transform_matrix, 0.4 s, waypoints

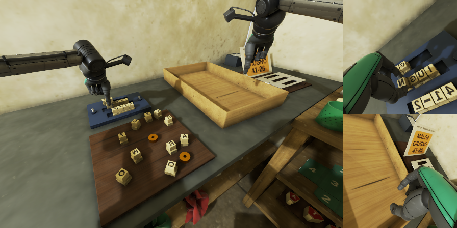R 792 -257 162, -1 -2 -100, 92 -40 0, 20, tips 16 22 124, 15 71 126, 7 43 74, -10 41 66, -22 39 60. L 725 294 53, 0 3 -100, -82 -57 -2, 7, tips 15 -30 124, 16 -60 125, 7 -45 63, -10 -43 56, -22 -42 51. Base. Head 3 14. Camera 262 5 327, 81 5 -59, 5 -100 -2
right matrix: 0.400 0.917 -0.013 0.792 0.916 -0.400 -0.018 -0.257 -0.021 -0.005 -1.000 0.162; gripper: 0.020; thumb: 0.016 0.022 0.124; index: 0.015 0.071 0.126; middle: 0.007 0.043 0.074; ring: -0.010 0.041 0.066; little: -0.022 0.039 0.060
left matrix: 0.569 -0.822 0.003 0.725 -0.822 -0.569 0.026 0.294 -0.019 -0.017 -1.000 0.053; gripper: 0.007; thumb: 0.015 -0.030 0.124; index: 0.016 -0.060 0.125; middle: 0.007 -0.045 0.063; ring: -0.010 -0.043 0.056; little: -0.022 -0.042 0.051
base: 0.000 0.000 0.000
head: 0.050 0.248

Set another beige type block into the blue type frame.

right matrix: 0.400 0.917 -0.012 0.792 0.916 -0.400 -0.017 -0.257 -0.021 -0.004 -1.000 0.162; little: -0.021 0.039 0.060
left matrix: 0.569 -0.822 0.004 0.726 -0.822 -0.569 0.026 0.292 -0.019 -0.018 -1.000 0.041; gripper: 0.000; thumb: 0.017 -0.049 0.117; index: 0.019 -0.040 0.118; ring: -0.010 -0.042 0.056; little: -0.021 -0.042 0.051
head: 0.049 0.248
